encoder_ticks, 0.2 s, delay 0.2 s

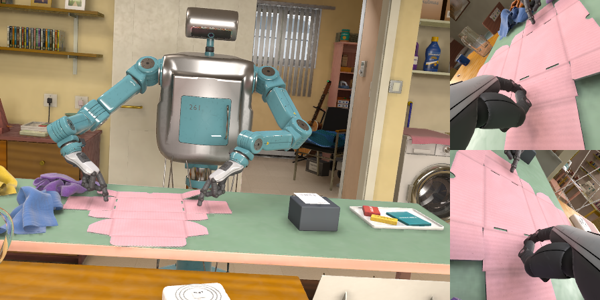R joints 47 38 -23 58 76 -73 -64, 566 -354 21, -1 1 -100, 55 83 0, 0, tips 32 78 94, 28 110 121, 6 40 64. L joints 57 23 -62 80 57 -55 -8, 547 54 20, -1 0 -100, -59 80 0, 0, tips 32 -78 94, 29 -110 122, 5 -40 64. Torso joints 304. Base. Camera 2008 -30 460, -98 6 -18, 5 100 8
2585,2475,1783,2709,2915,1212,1320,0,32,78,94,28,110,121,6,40,64,2694,2312,1341,2960,2701,1423,1959,0,32,-78,94,29,-110,122,5,-40,64,304,0,0,2048

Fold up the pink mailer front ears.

2595,2452,1778,2648,2909,1235,1278,0,32,78,94,28,110,122,6,40,64,2683,2296,1338,2917,2701,1451,1932,0,32,-78,94,28,-110,122,5,-40,64,304,0,0,2048
